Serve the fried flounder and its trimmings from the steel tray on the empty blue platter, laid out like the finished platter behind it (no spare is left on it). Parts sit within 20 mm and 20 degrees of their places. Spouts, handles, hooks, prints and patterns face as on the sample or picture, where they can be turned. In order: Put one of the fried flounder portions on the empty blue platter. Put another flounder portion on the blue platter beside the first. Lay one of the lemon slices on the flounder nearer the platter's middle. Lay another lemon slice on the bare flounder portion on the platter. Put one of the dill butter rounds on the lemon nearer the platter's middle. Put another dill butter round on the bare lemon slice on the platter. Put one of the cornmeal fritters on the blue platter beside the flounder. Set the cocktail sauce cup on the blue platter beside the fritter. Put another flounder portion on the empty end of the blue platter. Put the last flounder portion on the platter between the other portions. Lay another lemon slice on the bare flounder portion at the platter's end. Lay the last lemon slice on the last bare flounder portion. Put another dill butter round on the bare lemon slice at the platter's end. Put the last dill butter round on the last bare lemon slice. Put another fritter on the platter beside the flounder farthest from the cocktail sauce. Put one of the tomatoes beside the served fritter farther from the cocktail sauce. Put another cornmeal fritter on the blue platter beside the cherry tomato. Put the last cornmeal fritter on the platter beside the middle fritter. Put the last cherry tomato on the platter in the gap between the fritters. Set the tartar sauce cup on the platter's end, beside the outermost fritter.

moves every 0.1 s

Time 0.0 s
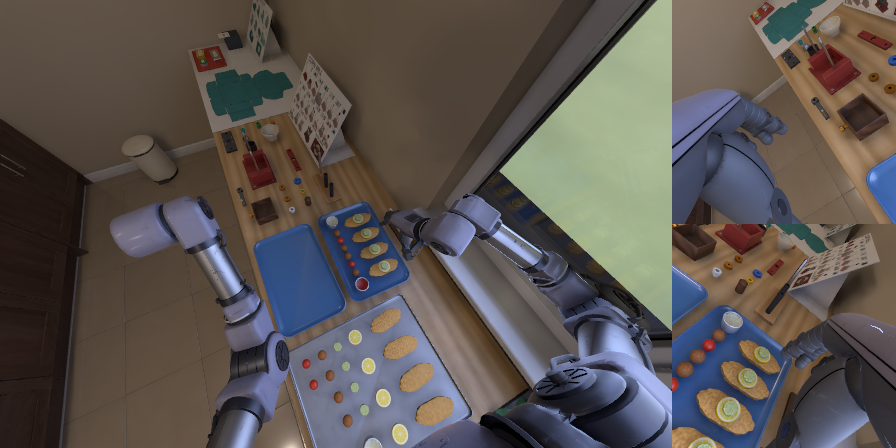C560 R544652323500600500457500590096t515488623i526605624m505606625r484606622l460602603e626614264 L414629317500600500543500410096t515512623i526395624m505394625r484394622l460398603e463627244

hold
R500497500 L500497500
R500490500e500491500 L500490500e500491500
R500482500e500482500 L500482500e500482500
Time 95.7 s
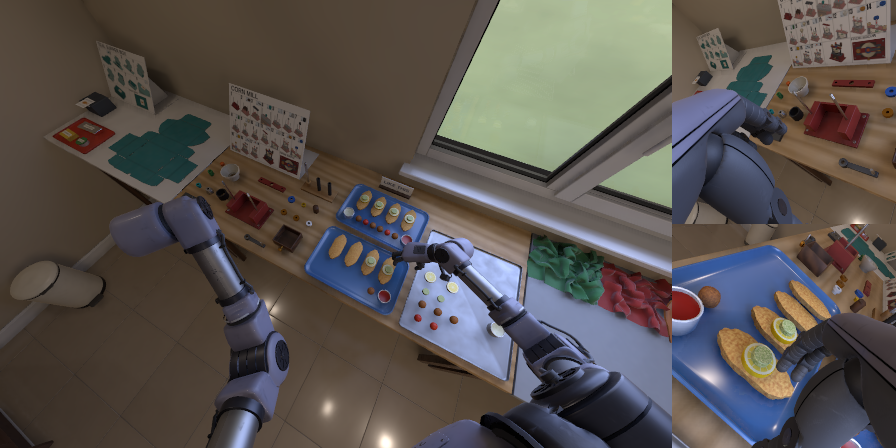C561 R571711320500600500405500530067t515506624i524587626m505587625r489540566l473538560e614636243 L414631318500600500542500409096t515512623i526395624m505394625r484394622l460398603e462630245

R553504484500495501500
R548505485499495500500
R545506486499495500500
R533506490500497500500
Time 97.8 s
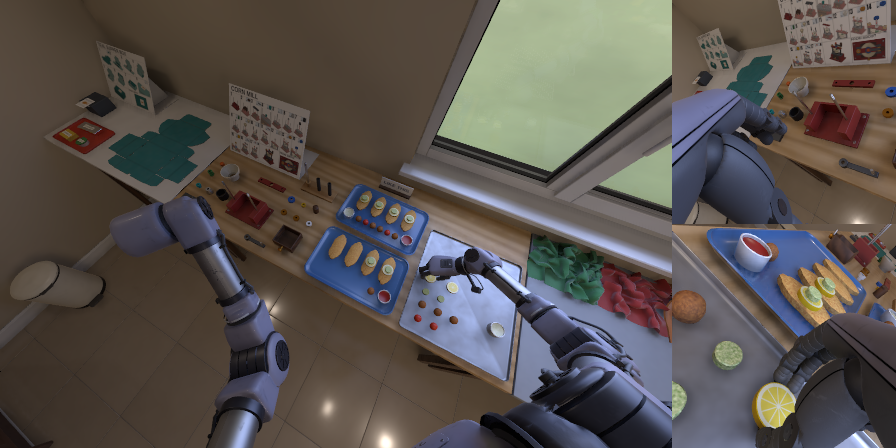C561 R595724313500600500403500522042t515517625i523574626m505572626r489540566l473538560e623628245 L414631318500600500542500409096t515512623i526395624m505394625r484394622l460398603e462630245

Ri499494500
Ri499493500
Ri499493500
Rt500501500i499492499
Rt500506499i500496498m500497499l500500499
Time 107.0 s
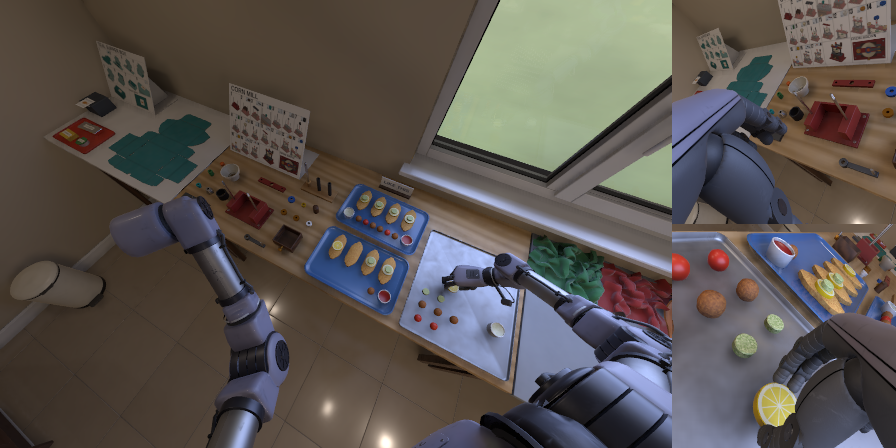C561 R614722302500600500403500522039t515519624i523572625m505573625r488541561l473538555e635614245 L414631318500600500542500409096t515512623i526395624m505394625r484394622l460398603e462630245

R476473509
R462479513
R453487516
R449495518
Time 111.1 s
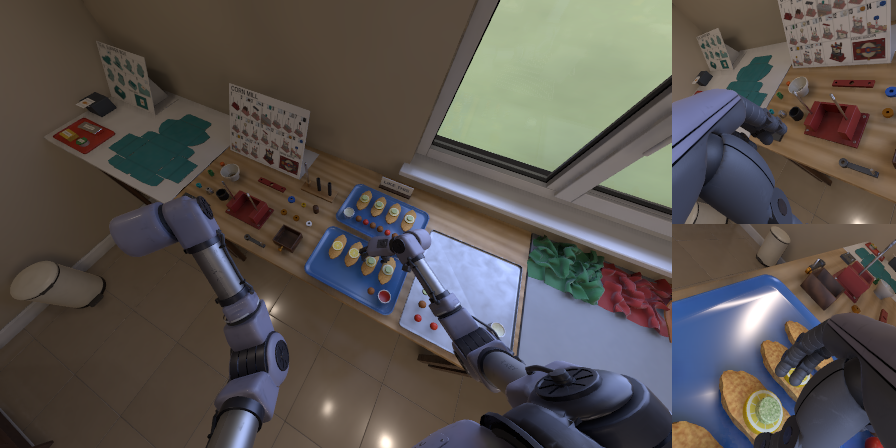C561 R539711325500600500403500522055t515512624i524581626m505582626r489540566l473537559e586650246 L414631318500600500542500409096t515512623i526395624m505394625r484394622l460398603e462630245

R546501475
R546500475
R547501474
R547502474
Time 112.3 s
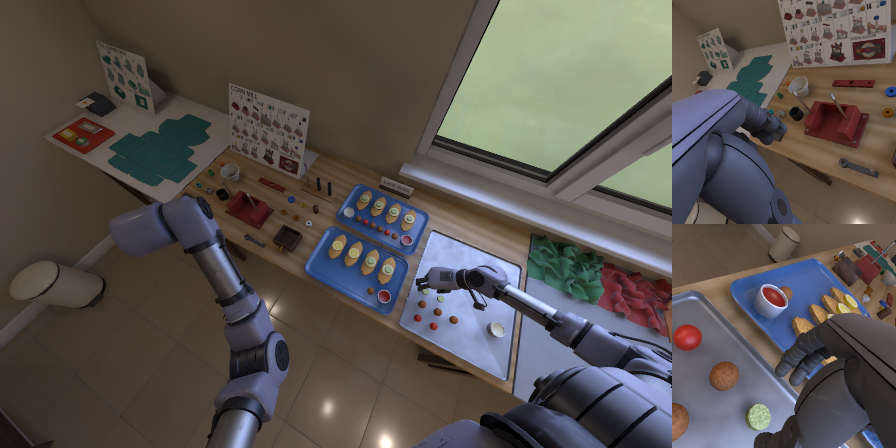C561 R588714298500600500403500522055t515512624i524581626m505582626r489540566l473537559e635615237 L414631318500600500542500409096t515512623i526395624m505394625r484394622l460398603e462630245

hold
hold
R500505500t500502500i500498500m500498500
R499510500t500505500i500495500m500494500
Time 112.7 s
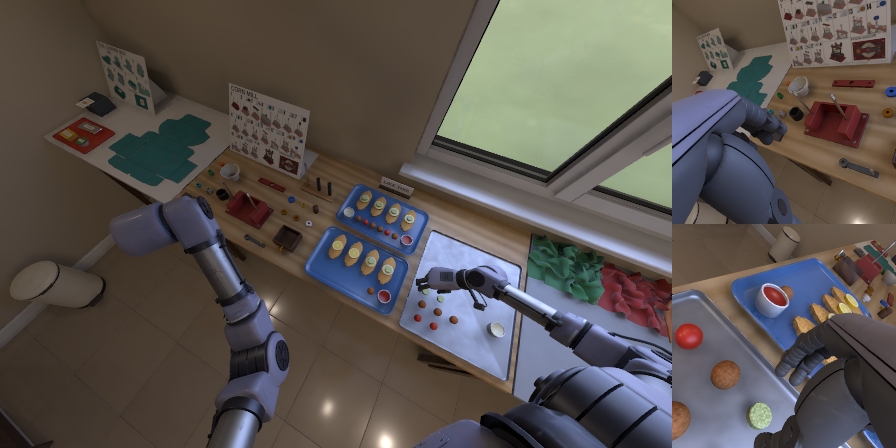C561 R588715298500600500403500522054t515513624i524581626m505582626r489540566l473537559e634616236 L414631318500600500542500409096t515512623i526395624m505394625r484394622l460398603e462630245

R498514499t500505500
R499516499t500505500i500495500m500494499
R499514499t500504500i500495500m500494500
R500511500t500504500i499495500m500494500
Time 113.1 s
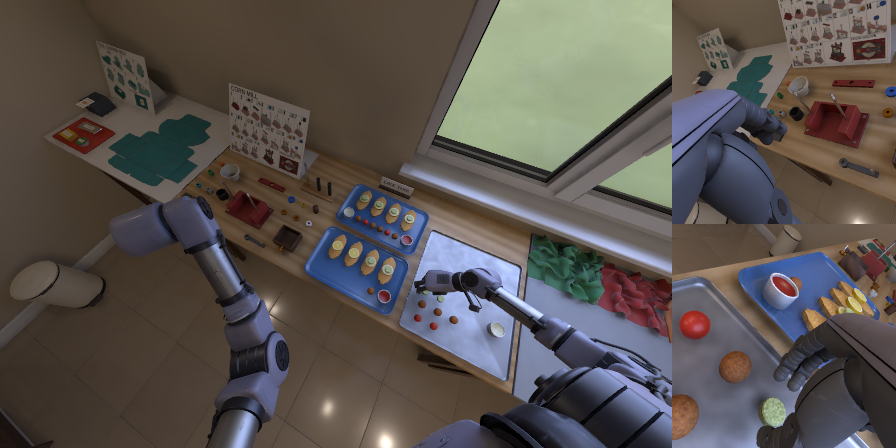C561 R587721298500600500403500522041t515518624i523575626m505574625r489540566l473537559e629623234 L414631318500600500542500409096t515512623i526395624m505394625r484394622l460398603e462630245

R500507500t500504500i499494500m500495500
R500504501t500504500i499494500m500494500
Rt500504500i499494500m500494500
Rt500504500i499494500m500495500
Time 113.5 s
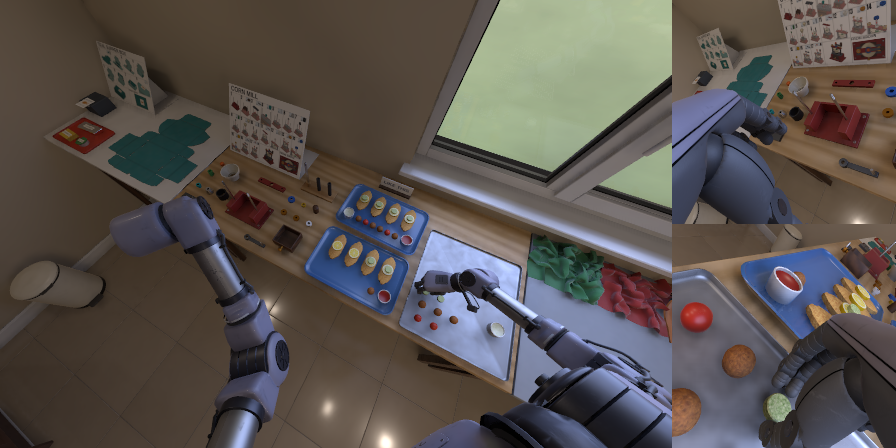C561 R587724298500600500403500522031t515522624i522568626m505568626r489540566l473537559e627625234 L414631318500600500542500409096t515512623i526395624m505394625r484394622l460398603e462630245

Rt500504500i499494500m500494500
Rt500505500i499494500m500494500
Rt500505500i499494500m500494500
Rt500500499i499494500m500499500
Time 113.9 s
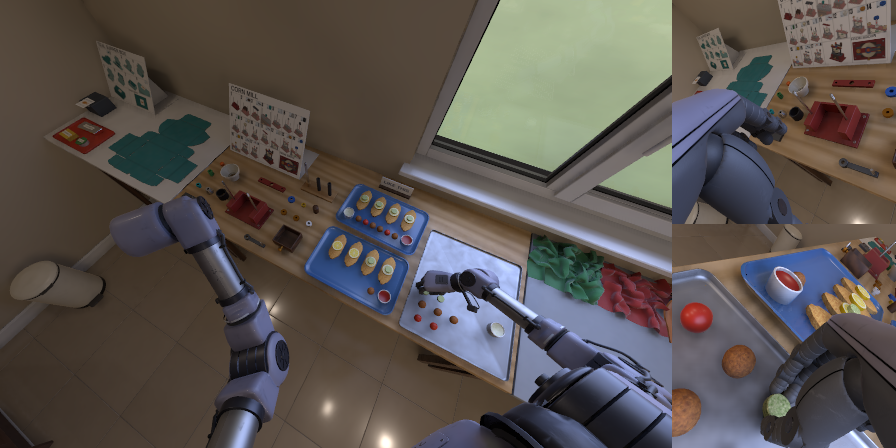C561 R587724298500600500403500522020t515527625i522561626m505562626r489540566l473537559e627625234 L414631318500600500542500409096t515512623i526395624m505394625r484394622l460398603e462630245

Rt500503499i500498499m500498499
Rt500507498i500498498m500497498r500500499l500500499
Ri500499499r500500497l500500498
hold
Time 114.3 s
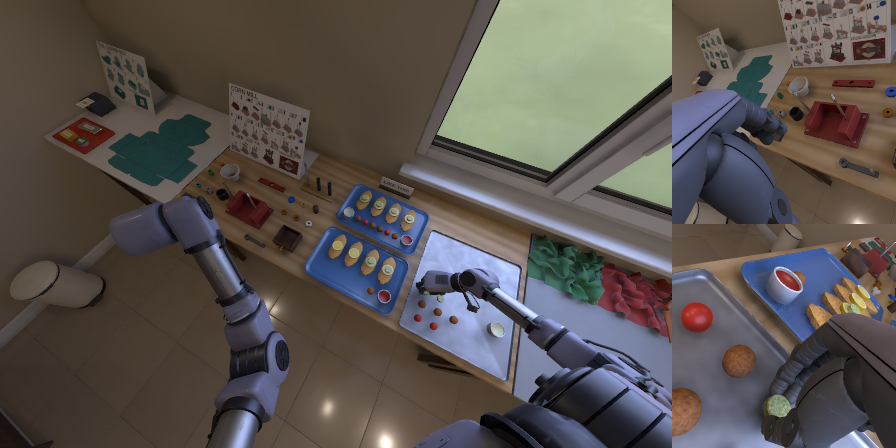C561 R587724298500600500403500522018t515527624i522559625m505561626r489540565l473537558e627625234 L414631318500600500542500409096t515512623i526395624m505394625r484394622l460398603e462630245

Rt501505500r500500497l500500498
hold
hold
Rt500505499i500497499r500501499l500501499
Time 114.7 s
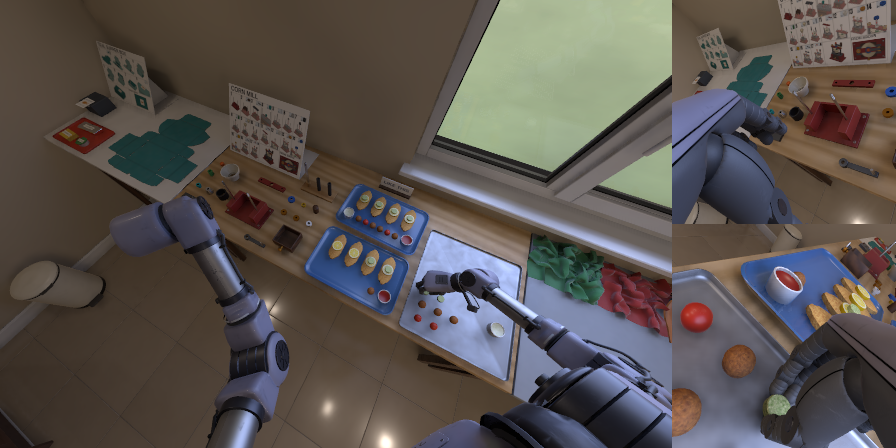C561 R587724298500600500403500522018t515527625i522560626m505561625r489540562l473537556e627625234 L414631318500600500542500409096t515512623i526395624m505394625r484394622l460398603e462630245

R500499500
R500492500
R497483501
R487475508
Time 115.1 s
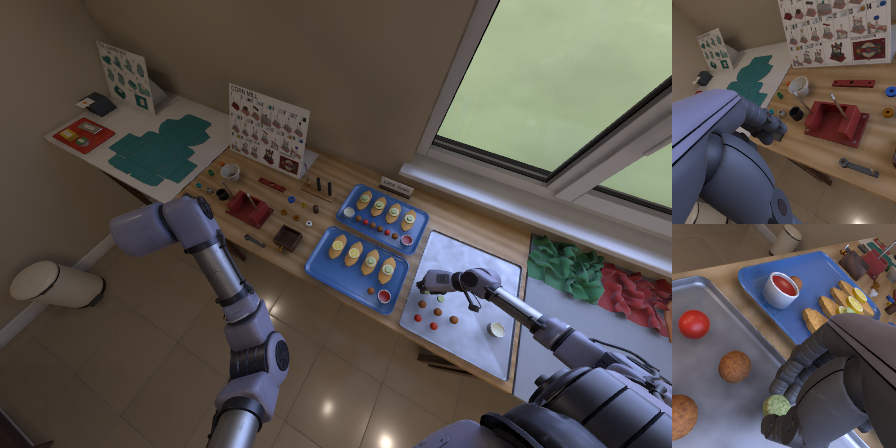C561 R587720298500600500403500522018t515527625i522559625m505561625r488541561l473538555e630622234 L414631318500600500542500409096t515512623i526395624m505394625r484394622l460398603e462630245

R474473515
R460479522
R454490524
R449496526
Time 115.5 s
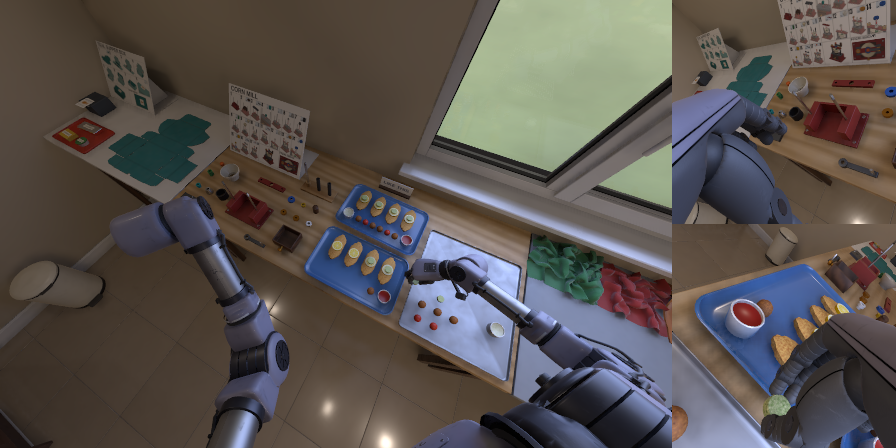C561 R572711306500600500403500522018t515527625i522559625m505561625r488541561l473538555e624629236 L414631318500600500542500409096t515512623i526395624m505394625r484394622l460398603e462630245

R450499528
R450500528
R450500527
R451500527
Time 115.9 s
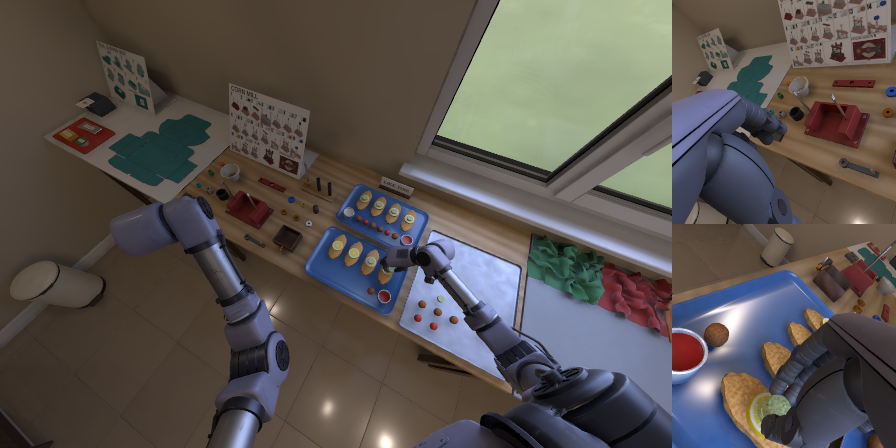C561 R550711318500600500403500522018t515527625i522559625m505561625r488541561l473538555e599646241 L414631318500600500542500409096t515512623i526395624m505394625r484394622l460398603e462630245

R451500527
R449499528
R450499527
R451500526
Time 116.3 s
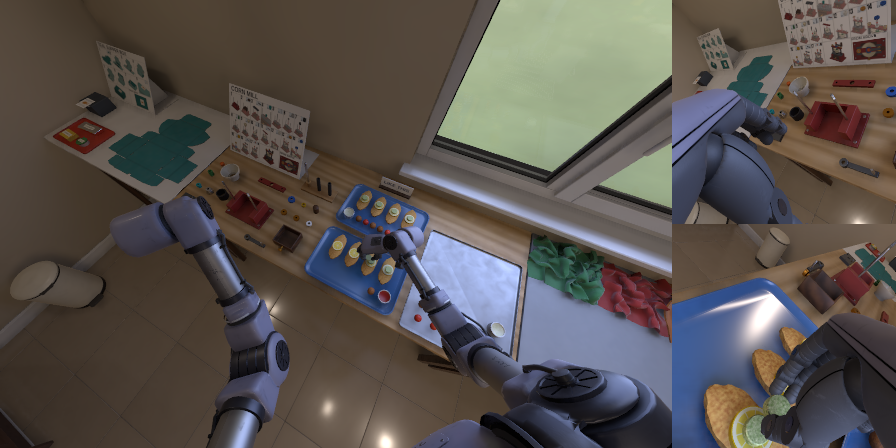C561 R528711330500600500403500522018t515527625i522559625m505561625r488541561l473538555e574652251 L414631318500600500542500409096t515512623i526395624m505394625r484394622l460398603e462630245

R451500527
R452501526
R455503525
R464507519
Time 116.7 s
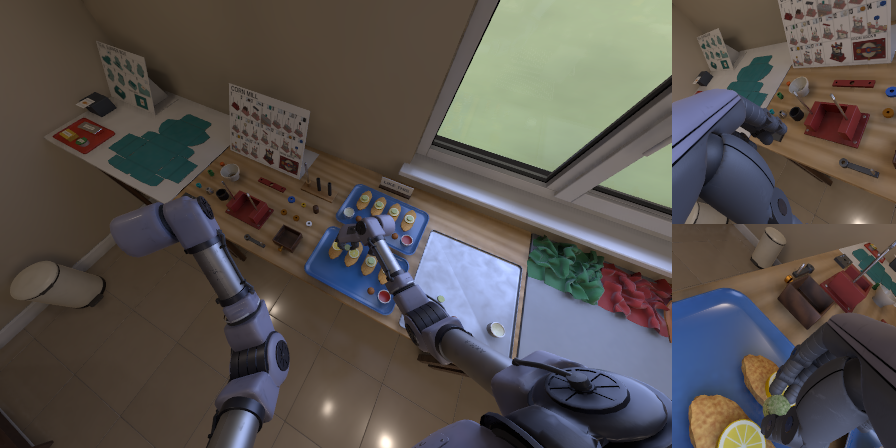C561 R508712342500600499403500522018t515527625i522559625m505561625r488541561l473538555e553648263 L414631318500600500542500409096t515512623i526395624m505394625r484394622l460398603e462630245

R475509514
R488511507
R496510503
R500507500
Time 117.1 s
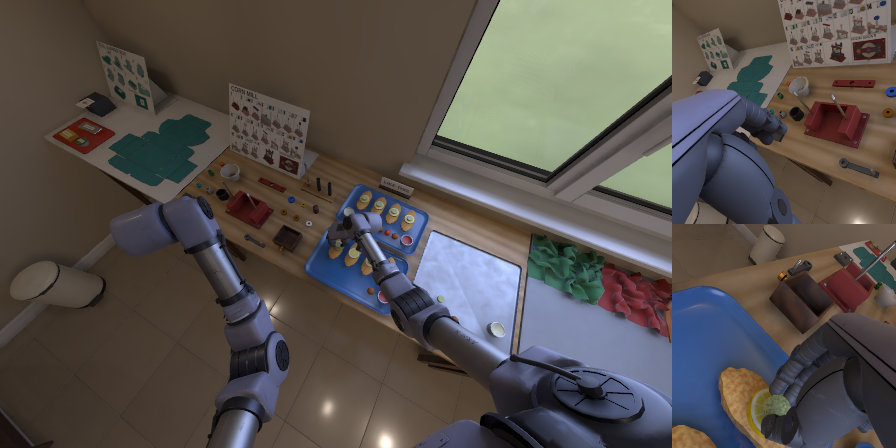C561 R501716346500600500402500522018t515527625i522559625m505561625r488541561l473538555e546644270 L414631318500600500542500409096t515512623i526395624m505394625r484394622l460398603e462630245

hold
R500500500
hold
Rt500504499i500498500m500498500
Rt500501500i500499500m500499500
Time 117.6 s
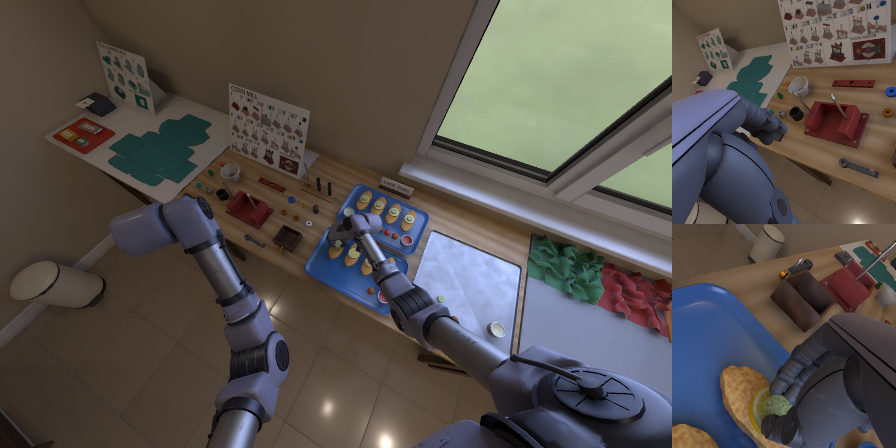C561 R501717346500600500403500522018t515527625i522559625m505561625r488541561l473538555e546644270 L414631318500600500542500409096t515512623i526395624m505394625r484394622l460398603e462630245

R500501500t500499500i500501500m500501500
hold
Rt500499500i500501500
Rt500499500i500501500m500501500
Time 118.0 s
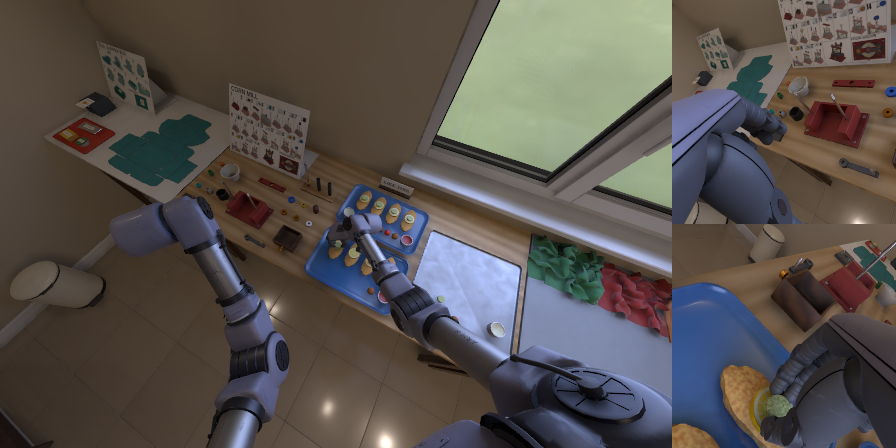C561 R501717346500600500403500522021t515526625i522560626m505562626r488541561l473538555e546644270 L414631318500600500542500409096t515512623i526395624m505394625r484394622l460398603e462630245

Rt500497500i500503500m500503500
Rt500495500i501508500m500508500r500499502l500500501
R500499500t500492500i501512500m500511500r500499503l500499503
R501493500t500491500i501513500m500512500r500499504
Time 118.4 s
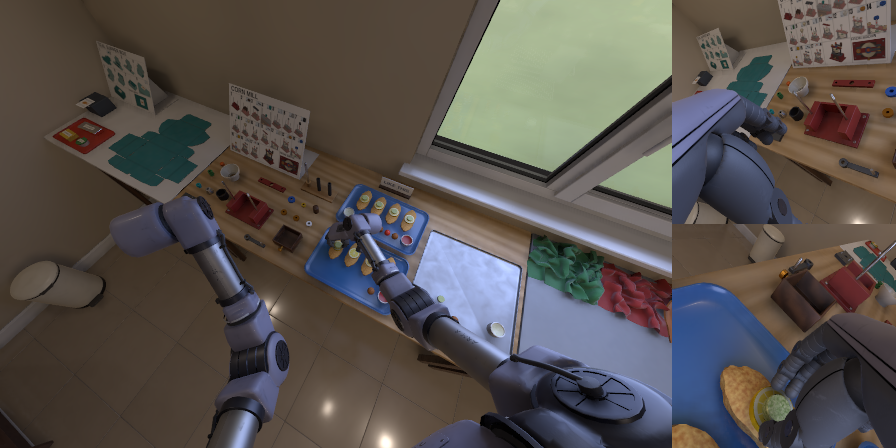C561 R501717346500600500403500522033t515521625i522568626m505569626r489541563l473538557e546644270 L414631318500600500542500409096t515512623i526395624m505394625r484394622l460398603e462630245

R504486498t500494500l500500502
R517484491500499500500t500498500r500500502l500500501
R530485484500498500500t500501500l500500501
R541489478499497500500
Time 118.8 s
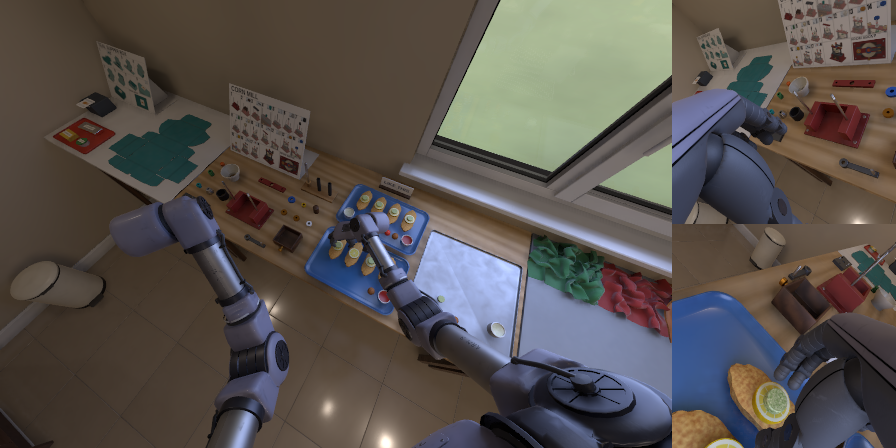C561 R508710342500600501402500521046t515516625i523577626m505577626r489540566l473538559e553648263 L414631318500600500542500409096t515512623i526395624m505394625r484394622l460398603e462630245

R544495476499497500500
R547499475500496500500
R547500474500496500500
R547500475499496500500
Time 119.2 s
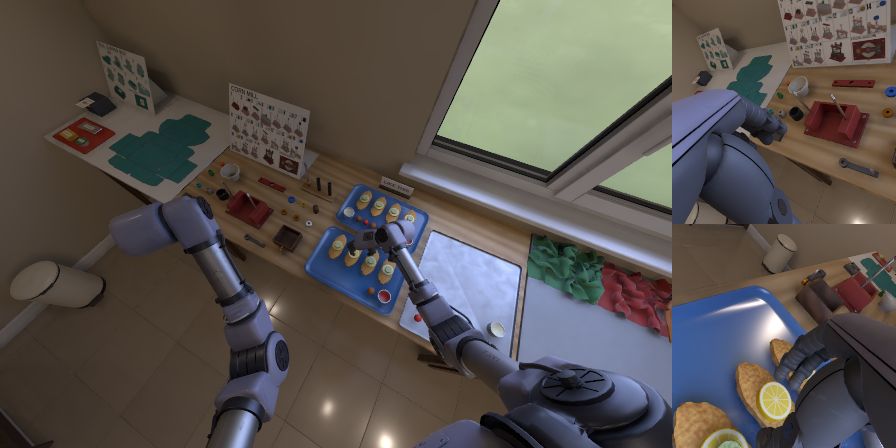C561 R524709333500600501401500516046t515516625i523577626m505577626r489540566l473538559e572651253 L414631318500600500542500409096t515512623i526395624m505394625r484394622l460398603e462630245

R547501475499496500500
R547501475500497500500
R548500474500497500500
R547500475499496500500
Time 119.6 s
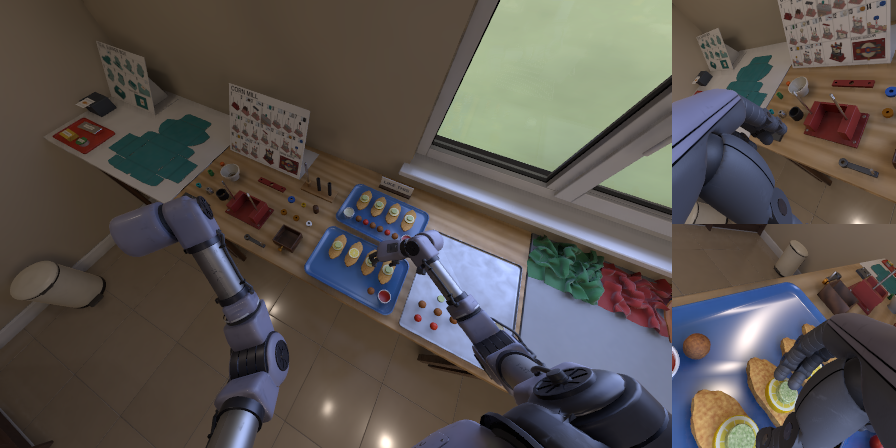C561 R547709320500600501401500511046t515516625i523577626m505577626r489540566l473538559e596647245 L414631318500600500542500409096t515512623i526395624m505394625r484394622l460398603e462630245

R546500476499496500500
R545501476499497501500
R547501474500497501500
R547501475500496500500
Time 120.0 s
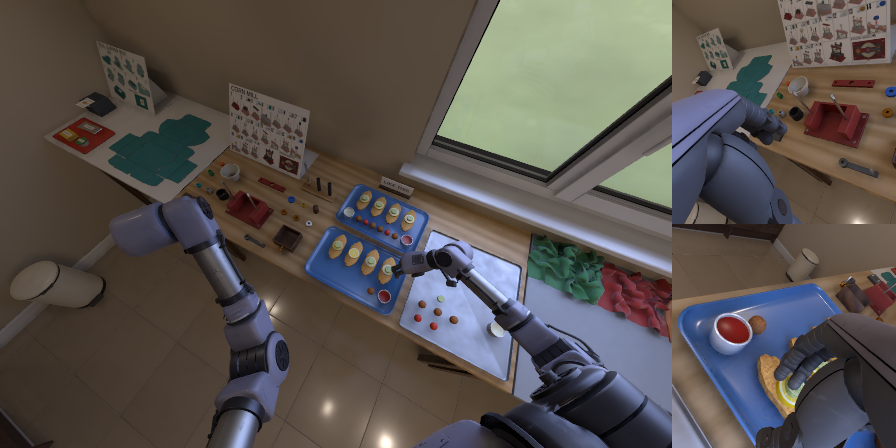C561 R568709309500600500400500505046t515516625i523577626m505577626r489540566l473538559e620632240 L414631318500600500542500409096t515512623i526395624m505394625r484394622l460398603e462630245

R546502476500496500500
R546504476500497500500
R545506476499497500500
R543508477499496500500
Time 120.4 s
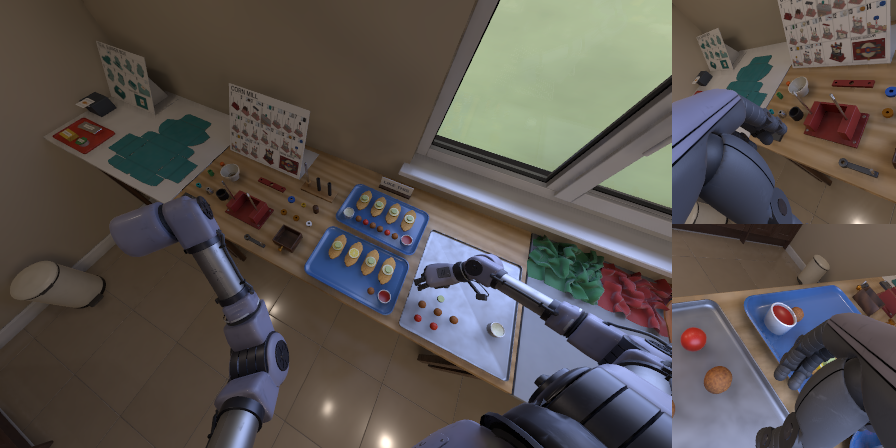C561 R587711299500600500400500500046t515516625i523577626m505577626r489540566l473538559e635614241 L414631318500600500542500409096t515512623i526395624m505394625r484394622l460398603e462630245

R539509480500497500500
R529509484500498500500
R518506490
R508503495499499500500
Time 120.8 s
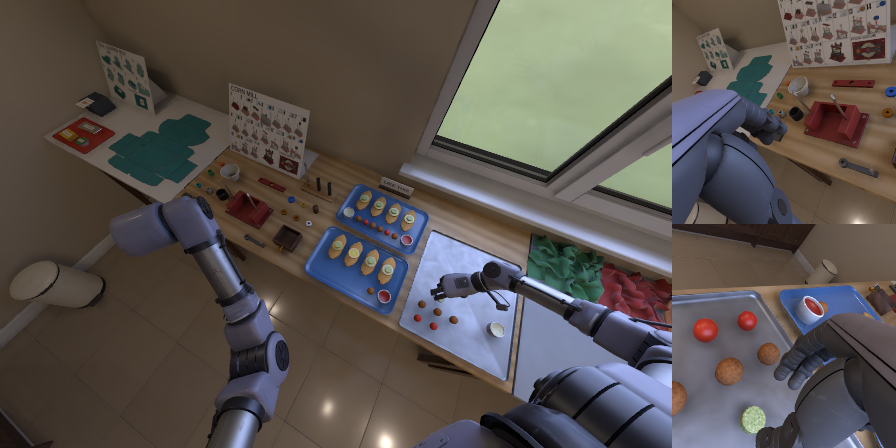C561 R600714292500600501400500497046t515516625i523577626m505577626r489540566l473538559e639607242 L414631318500600500542500409096t515512623i526395624m505394625r484394622l460398603e462630245

R503501498
hold
hold
R500505500t500503500i500497500m500497500
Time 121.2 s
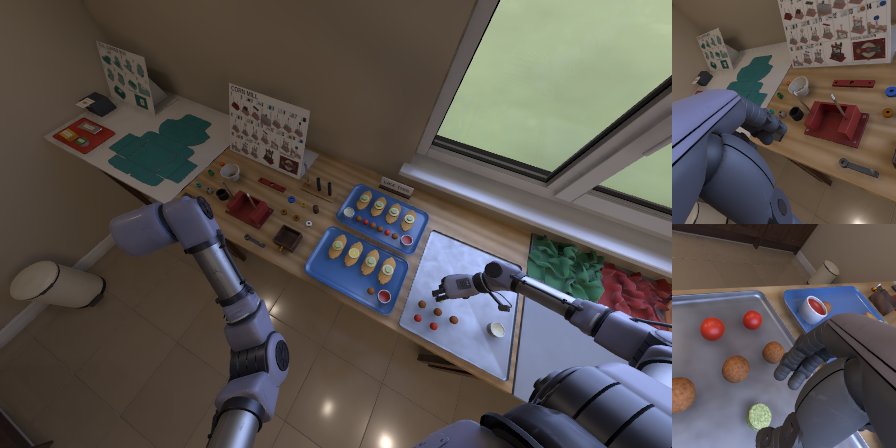C561 R601714291500600500400500496046t515516625i523577626m505577626r489540566l473538559e639607242 L414631318500600500542500409096t515512623i526395624m505394625r484394622l460398603e462630245

R500510500t500507500i499494500m500494500
R499514499
R499515500t500506500i499494500m500494500
R499514500t500506500i499494500m500494500
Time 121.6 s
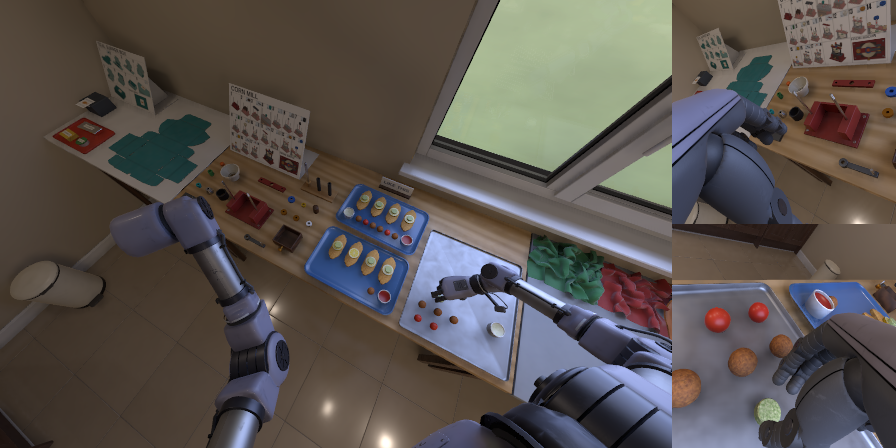C561 R601720291500600500400500496033t515523625i523570626m505571626r489540566l473538559e635614240 L414631318500600500542500409096t515512623i526395624m505394625r484394622l460398603e462630245

R500512500t500506500i499494500m500494500
R500508500t500506499i499494499m500494499
R499504500t500506499i499493499m500494499
Rt500505500m500494500
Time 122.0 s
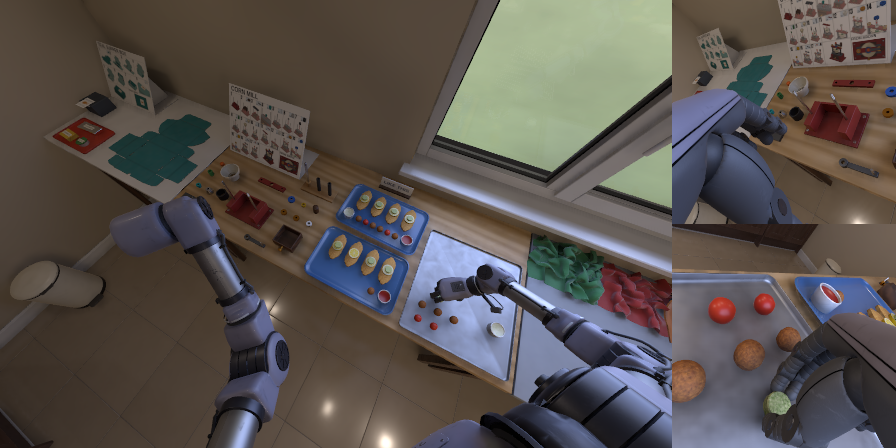C561 R600723291500600500400500496020t515529625i522563625m505564625r489540566l473538559e632619238 L414631318500600500542500409096t515512623i526395624m505394625r484394622l460398603e462630245

Rt500501500i500501500m500499500
Rt501504499i500500499m500499499r500500498l500500499
Rt501505498r500500497l500500498
Rt501507498i500496500m500496499l500500497
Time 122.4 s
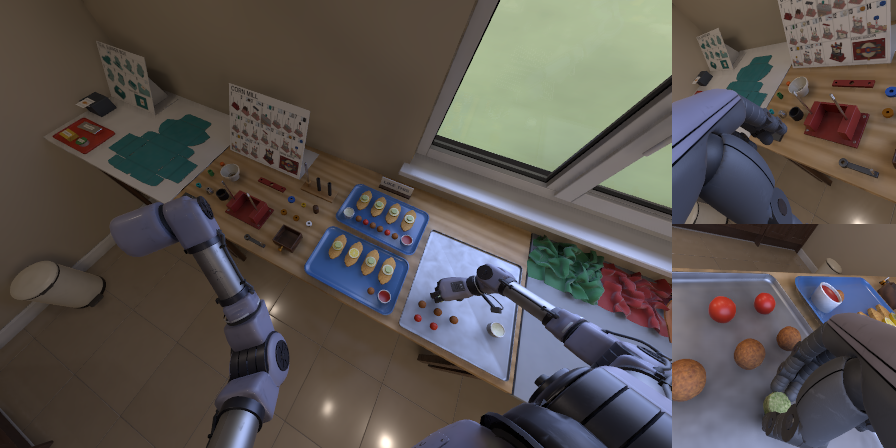C561 R601724291500600500400500496018t515530624i522563625m505564625r489540564l473538558e632619238 L414631318500600500542500409096t515512623i526395624m505394625r484394622l460398603e462630245

Rt500506499r500500497
hold
Rr500501498l500501499
R501499500
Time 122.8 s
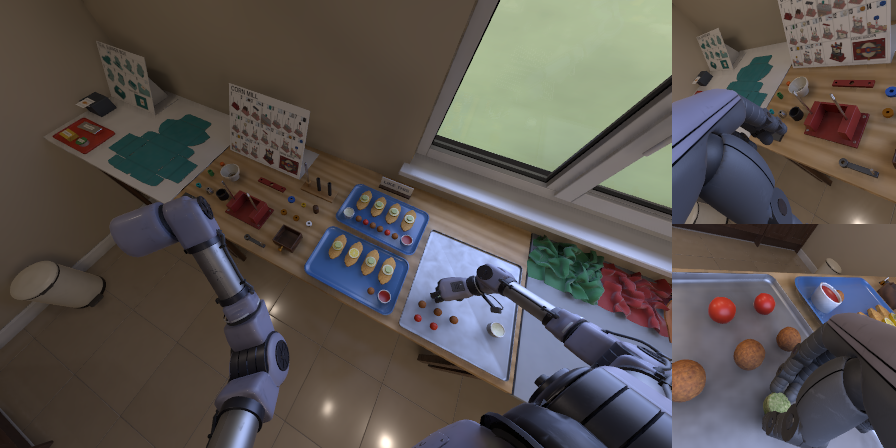C561 R601724291500600500400500496017t515530625i522562626m505563626r489541561l473538556e632619238 L414631318500600500542500409096t515512623i526395624m505394625r484394622l460398603e462630245

R500492500
R498484501
R488476507
R476473513
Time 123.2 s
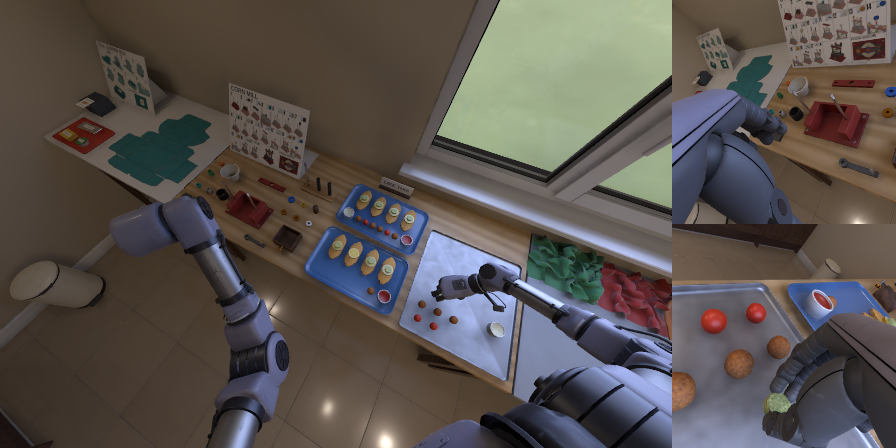C561 R599717292500600500400500496017t515530625i522562626m505563626r488541561l473538555e636613240 L414631318500600500542500409096t515512623i526395624m505394625r484394622l460398603e462630245

R464480520
R457489524
R452495526
R452498527
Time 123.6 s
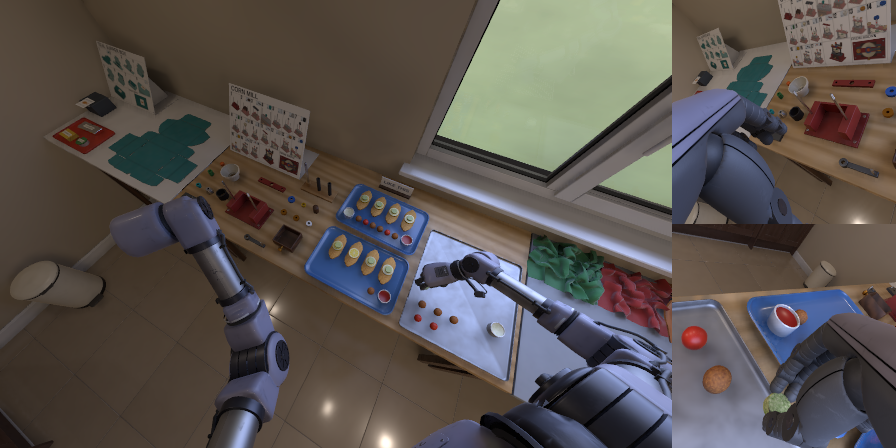C561 R584711300500600500400500496017t515530625i522562626m505563626r488541561l473538555e630622241 L414631318500600500542500409096t515512623i526395624m505394625r484394622l460398603e462630245

R451500527
R452500526
R453500526
R452500527
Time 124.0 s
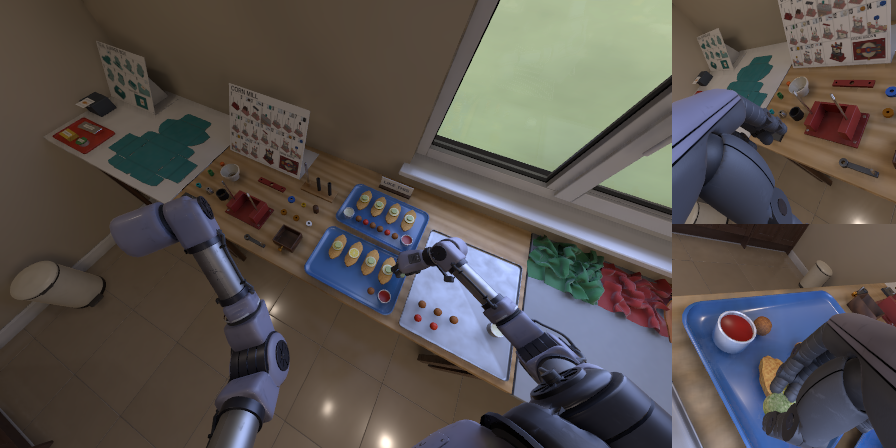C561 R561711313500600500400500496017t515530625i522562626m505563626r488541561l473538555e609640244 L414631318500600500542500409096t515512623i526395624m505394625r484394622l460398603e462630245

R451500527
R452500526
R452500526
R453500526
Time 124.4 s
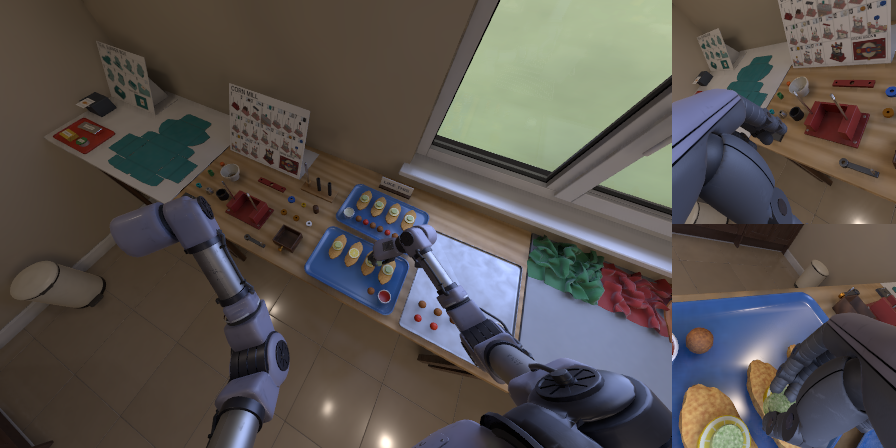C561 R540711325500600499400500496017t515530625i522562626m505563626r488541561l473538555e584649253 L414631318500600500542500409096t515512623i526395624m505394625r484394622l460398603e462630245

R454502526
R456504524
R467506518
R477509512
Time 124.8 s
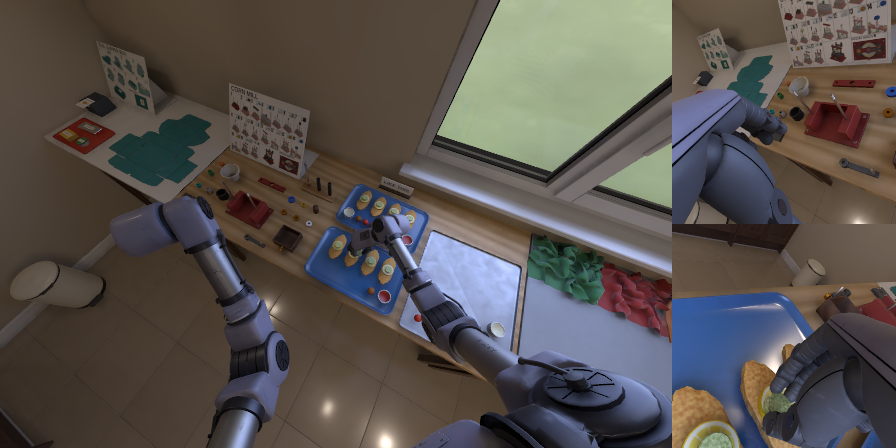C561 R521713335500600499400500496017t515530625i522562626m505563626r488541561l473538555e564649263 L414631318500600500542500409096t515512623i526395624m505394625r484394622l460398603e462630245

R488511506
R496510503
R500506501
hold
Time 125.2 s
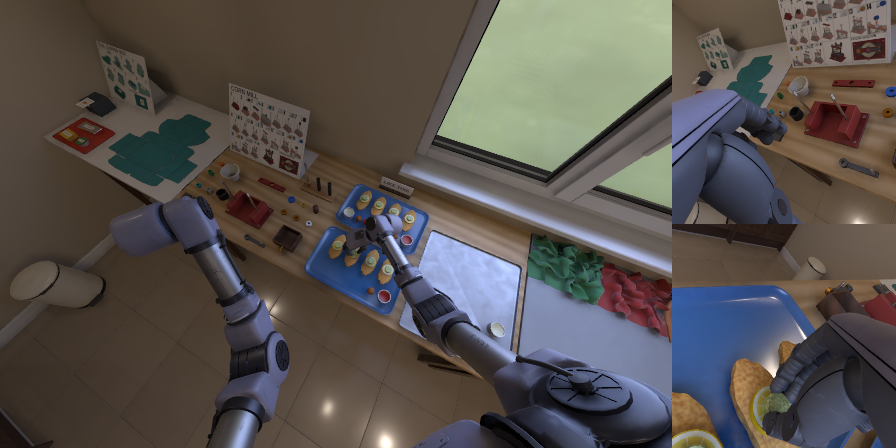C561 R518717337500600500400500496017t515530625i522562626m505563626r488541561l473538555e560647266 L414631318500600500542500409096t515512623i526395624m505394625r484394622l460398603e462630245

hold
hold
R500501500t500504499i500498499m500498499
Rt500501500i500499500m500499500
R500501500t500499500i500501500m500501500
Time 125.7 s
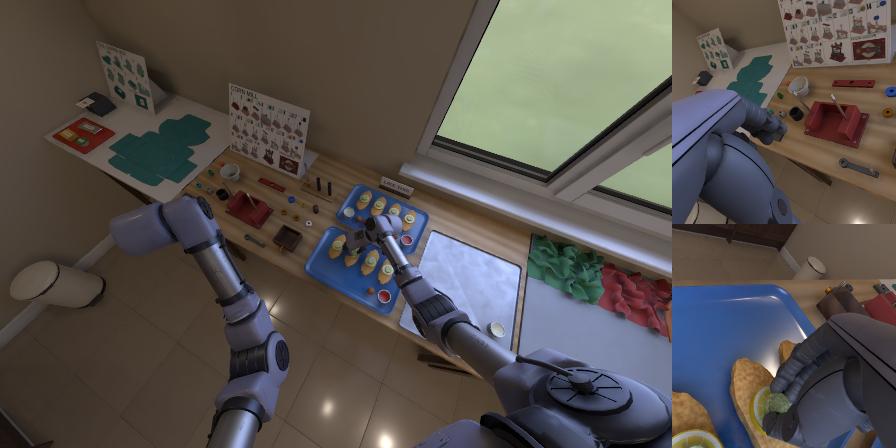C561 R518717337500600500400500496018t515530625i522562626m505563626r488541561l473538555e560647266 L414631318500600500542500409096t515512623i526395624m505394625r484394622l460398603e462630245

hold
Rt500499500i500501500m500501500
Ri500502500m500501500
Rt500497500i500503500m500504500
R500499500t500494500i501507500m500506500r500500502l500500501
